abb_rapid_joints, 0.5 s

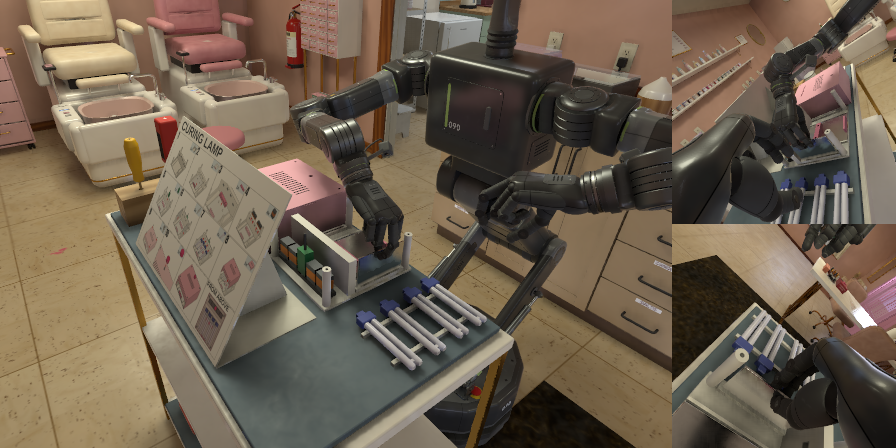R joints 79 13 -72 86 87 -59 -26, 475 123 89, 8 13 -99, -2 99 13, 0, tips 16 39 124, 25 53 126, 7 52 125, -10 43 56, -22 42 51. L joints 75 92 -63 112 143 -56 -60, 389 298 203, 17 -39 -91, -36 83 -42, 36, tips 15 -21 124, 24 -72 125, 6 -72 125, -10 -41 66, -21 -39 60. Torso joints 240. Base. Camera 979 609 577, -53 -66 -53, -79 62 2
T_ROB_R: MoveAbsJ [79.1,12.8,-72.4,85.7,86.8,-59.5,-26.3], vmax, fine, tool0;
T_ROB_R: g_MoveTo 0.0;
T_ROB_R: Set_thumb [15.7,39.5,124.1];
T_ROB_R: Set_index [24.6,52.7,125.9];
T_ROB_R: Set_middle [6.8,52.1,125.3];
T_ROB_R: Set_ring [-9.9,42.9,55.7];
T_ROB_R: Set_little [-21.8,41.6,51.1];
T_ROB_L: MoveAbsJ [74.8,92.2,-62.7,112.4,143.4,-56.2,-59.6], vmax, fine, tool0;
T_ROB_L: g_MoveTo 35.6;
T_ROB_L: Set_thumb [14.6,-21.4,124.4];
T_ROB_L: Set_index [24.0,-71.7,125.5];
T_ROB_L: Set_middle [6.4,-72.2,125.4];
T_ROB_L: Set_ring [-10.2,-40.7,66.3];
T_ROB_L: Set_little [-21.0,-39.1,59.9];
Set_torso [239.6];
Set_base [0.0,0.0,0.0];

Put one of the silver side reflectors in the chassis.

T_ROB_R: MoveAbsJ [78.7,12.2,-71.9,83.7,88.5,-60.0,-27.6], vmax, fine, tool0;
T_ROB_R: Set_thumb [16.7,39.5,124.1];
T_ROB_R: Set_index [24.6,51.7,125.9];
T_ROB_R: Set_middle [6.8,51.2,125.3];
T_ROB_R: Set_ring [-10.1,42.8,55.6];
T_ROB_R: Set_little [-21.2,40.7,51.9];
T_ROB_L: g_MoveTo 35.7;
T_ROB_L: Set_thumb [14.6,-21.0,124.3];
T_ROB_L: Set_index [23.9,-71.7,125.5];
T_ROB_L: Set_ring [-10.3,-40.7,65.9];
T_ROB_L: Set_little [-20.6,-39.1,59.9];
Set_base [-0.1,0.0,0.0];
